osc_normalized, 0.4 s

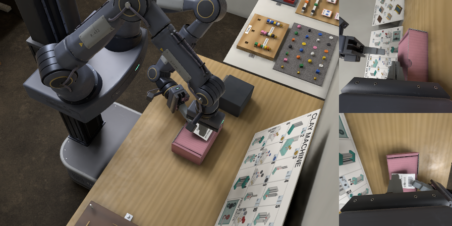R 530 -103 909, 0 0 -100, -100 5 0, 0. L 463 -51 866, 85 -51 -14, -15 1 -99, 0. Base. Camera 704 -685 1896, -26 50 -83, 89 46 0

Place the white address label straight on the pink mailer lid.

[0.021, 0.186, -0.267, 0.000, 0.000, 0.000, 1.00, -0.006, -0.005, -0.064, -0.008, 0.045, -0.001, 1.00, 0.000, 0.000, 0.000]
